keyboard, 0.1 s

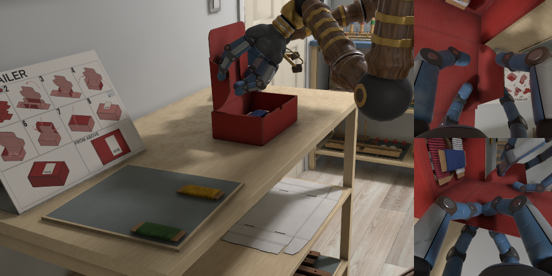R 99 347 1530, -49 31 -82, -72 -67 18, 7, tips 0 -14 175, 13 -2 172, -2 13 174, -13 1 175. L 52 316 1360, -72 70 1, 49 52 -70, 65, tips 0 42 179, 42 0 178, -1 -43 179, -44 0 180. Base. Camera 485, -2 33 94, 100 5 0

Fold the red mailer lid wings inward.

R> x7 middle 1 0 1 L> d4 w6 middle 1 0 0
